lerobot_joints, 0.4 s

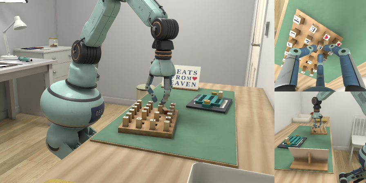R joints 33 23 91 7 57 -42, 430 -276 82, 0 0 -100, 99 11 0, 24, tips 0 -20 146, 17 10 146, -17 10 146. Torso joints 155. Base. Camera 652 -1195 345, -31 92 -24, 94 33 3
{"j1.pos": 32.5, "j2.pos": 23.4, "j3.pos": 90.9, "j4.pos": 7.1, "j5.pos": 56.6, "j6.pos": -42.4, "grip.pos": 17, "thumb_x.pos": 0.0, "thumb_y.pos": -20.3, "thumb_z.pos": 146.5, "index_x.pos": 17.3, "index_y.pos": 10.1, "index_z.pos": 146.3, "middle_x.pos": -17.1, "middle_y.pos": 10.0, "middle_z.pos": 146.1, "t1.pos": 155.4, "forward.pos": 0.0, "left.pos": 0.0, "turn_left.pos": 0.0}

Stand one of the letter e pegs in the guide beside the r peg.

{"j1.pos": 32.4, "j2.pos": 24.4, "j3.pos": 92.2, "j4.pos": 7.3, "j5.pos": 53.7, "j6.pos": -45.6, "grip.pos": 17, "thumb_x.pos": 0.0, "thumb_y.pos": -20.4, "thumb_z.pos": 146.5, "index_x.pos": 17.2, "index_y.pos": 9.7, "index_z.pos": 146.3, "middle_x.pos": -17.0, "middle_y.pos": 10.1, "middle_z.pos": 146.1, "t1.pos": 155.3, "forward.pos": 0.0, "left.pos": 0.0, "turn_left.pos": 0.0}
